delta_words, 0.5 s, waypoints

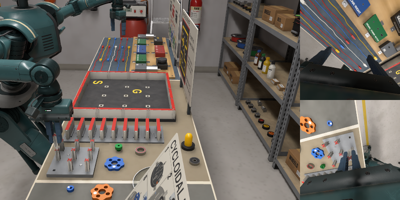R -265 494 723, 1 100 0, -100 1 -1, 11. L -177 410 1724, 0 100 0, 59 0 -81, 110. Base. Camera 1448, 1 45 90, 100 -3 0

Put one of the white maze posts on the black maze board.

R right 36 up 2 away 191 tipaway 0 close 11 L right 0
